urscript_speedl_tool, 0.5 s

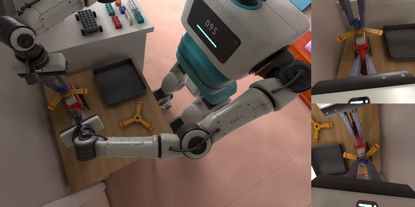R -288 565 290, 0 100 0, -98 0 -18, 30. L -236 653 212, -39 71 59, 83 0 56, 18. Base. Camera 721, 12 91 40, 99 -13 0

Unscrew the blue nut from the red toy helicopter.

speedl(in_tool([0.000, -0.001, -0.001, 0.00, 0.00, -0.99]), a=5) # right
rq_move(255) # right
speedl(in_tool([0.000, 0.000, 0.000, 0.00, 0.00, 0.00]), a=5) # left
rq_move(255) # left
set_base([0.000, 0.000, 0.000])
